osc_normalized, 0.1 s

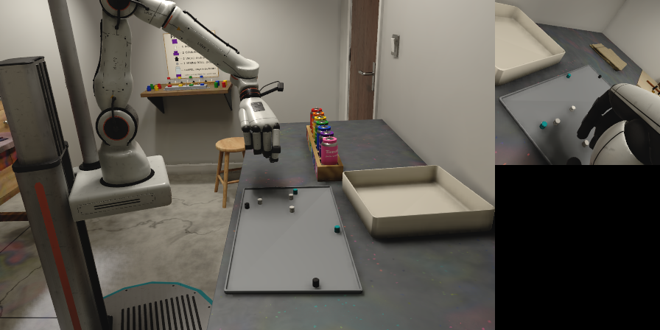R 485 -176 97, 1 -7 -100, -2 -100 7, 18, tips 24 39 154, 24 94 157, 9 61 105, -14 57 94, -30 55 84. Base. Camera 142 -1244 517, 23 90 -36, 96 -27 -6

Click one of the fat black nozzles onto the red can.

[-0.101, -0.093, -0.052, -0.002, -0.001, -0.100, 0.73, 0.000, 0.000, 0.000, 0.000, 0.000, 0.000, 0.000, 0.000, 0.000, 0.000, 0.000, 0.000, 0.000, 0.000, 0.000, 0.000, 0.000, 0.000]
